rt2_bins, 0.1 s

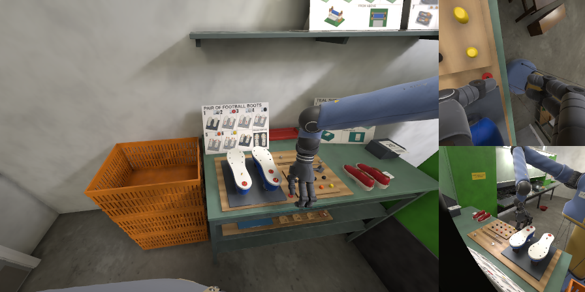R 578 -155 58, -35 -12 -93, -88 -30 37, 56, tips 0 -41 167, 15 38 166, -15 38 166. Base. Camera 137 27 638, 72 29 -64, 37 -93 0

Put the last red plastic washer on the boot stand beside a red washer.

0 133 129 129 131 120 133 196 128 128 128 128 127 128 128 127 128 128 128 128
